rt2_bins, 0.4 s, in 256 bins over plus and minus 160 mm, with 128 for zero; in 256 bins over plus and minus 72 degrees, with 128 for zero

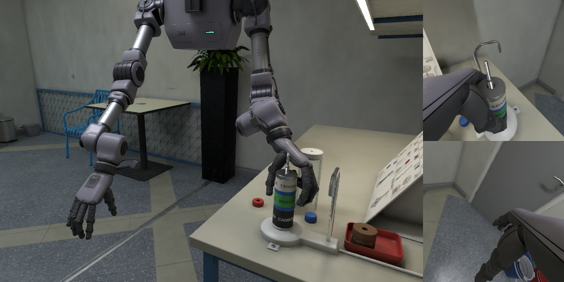R 618 -82 786, 0 0 -100, 100 0 0, 96, tips 15 -12 123, 26 105 124, 5 106 125, -16 106 122, -40 102 103. L 551 413 924, 42 -15 -90, -34 -94 0, 63, tips 15 -8 124, 24 -86 125, 5 -85 125, -11 -41 63, -27 -37 58. Base. Camera 1162 443 1226, -91 -32 -28, -33 94 0

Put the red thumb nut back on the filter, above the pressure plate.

0 128 128 128 128 128 128 0 128 128 128 128 128 128 128 128 128 128 128 128 128 128 128 123 131 139 128 128 127 87 128 128 128 128 128 128 128 128 128 128 128 129 128 128 128 128 128 128
